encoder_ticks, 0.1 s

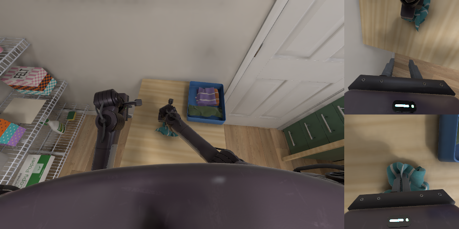R joints 17 -7 -36 56 10 -64 35, 509 1 797, 22 -3 -98, -14 -99 0, 3. L joints -7 1 -8 118 17 -91 -103, 468 194 1011, 34 -5 -94, -94 5 -34, 40. Torso joints 896. Base. Camera 121 -2 1589, 49 -2 -87, -4 -100 0
2246,1968,1635,2684,2164,1315,2451,3,1973,2058,1962,3393,2244,1008,880,40,896,0,0,2048

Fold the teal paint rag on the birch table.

2244,1970,1633,2688,2164,1316,2450,43,1973,2058,1962,3393,2244,1007,881,40,896,0,0,2048
